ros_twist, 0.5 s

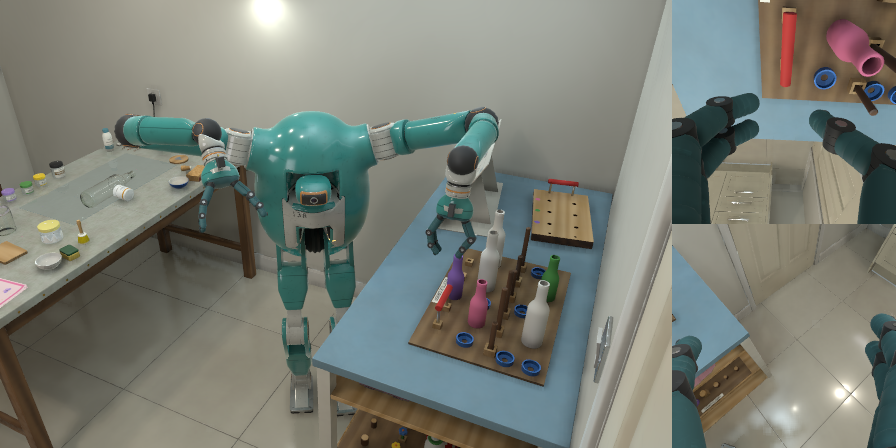R 530 -200 350, 72 27 -64, 35 -94 0, 126, tips 0 -75 146, 12 74 147, -12 74 147. L 530 331 228, 18 -11 -98, 50 87 0, 39, tips 0 29 145, 12 -27 146, -12 -28 146. Base. Camera 1724 -24 1037, -86 5 -51, 7 100 -1

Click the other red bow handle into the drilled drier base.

right_twist: {linear: {x: 0.000, y: 0.000, z: 0.000}, angular: {x: 0.00, y: 0.00, z: 0.00}}
right_gripper: {position: 0.126}
right_thumb: {thumb_x: 0.000, thumb_y: 0.000, thumb_z: 0.000}
right_index: {index_x: 0.000, index_y: 0.000, index_z: 0.000}
right_middle: {middle_x: 0.000, middle_y: 0.000, middle_z: 0.000}
left_twist: {linear: {x: -0.014, y: 0.010, z: -0.154}, angular: {x: 0.00, y: 0.00, z: 0.00}}
left_gripper: {position: 0.039}
left_thumb: {thumb_x: 0.000, thumb_y: 0.000, thumb_z: 0.000}
left_index: {index_x: 0.000, index_y: 0.000, index_z: 0.000}
left_middle: {middle_x: 0.000, middle_y: 0.000, middle_z: 0.000}
cmd_vel: {linear: {x: 0.001, y: -0.001}, angular: {z: 0.000}}
